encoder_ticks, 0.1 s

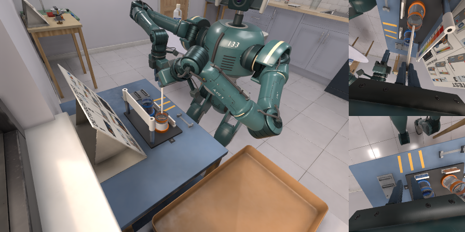R joints 114 51 -107 130 -77 83 -99, 336 -174 146, 0 0 -100, 9 100 0, 22. L joints 72 26 -47 97 99 -86 -27, 454 -1 256, -6 -71 -71, 100 -8 -1, 7. Torso joints 382. Base. Camera 818 429 599, -53 -52 -67, -74 67 7
3350,2625,834,3524,1177,2988,924,22,2870,2340,1512,3146,3176,1066,1737,7,382,0,0,2048

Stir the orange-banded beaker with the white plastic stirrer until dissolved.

3350,2625,834,3524,1178,2988,924,22,2860,2372,1522,3190,3195,1068,1882,0,382,0,0,2048
